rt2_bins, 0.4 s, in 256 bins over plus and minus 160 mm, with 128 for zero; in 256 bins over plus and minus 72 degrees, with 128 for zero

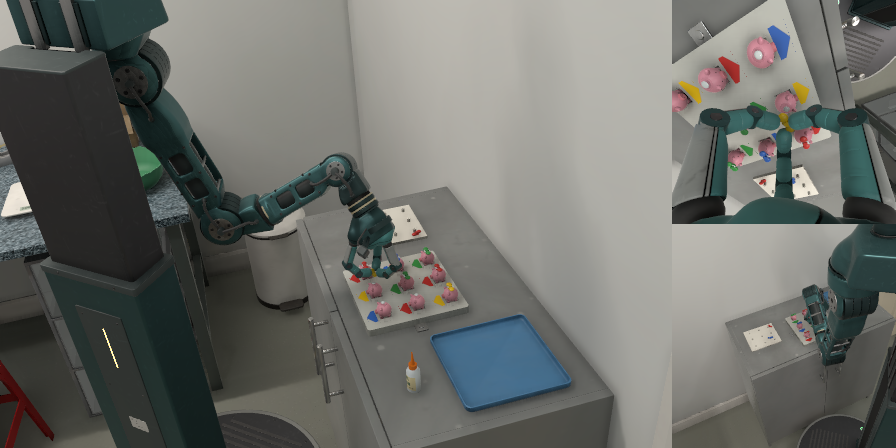R 227 -372 66, 0 0 -100, 25 97 0, 12, tips 0 -14 136, 13 7 136, -12 7 136. Base. Camera -816 -923 943, 72 44 -53, 46 -88 -11

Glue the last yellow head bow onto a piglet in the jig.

0 124 127 115 131 134 120 255 128 128 128 128 128 128 128 128 128 128 128 128
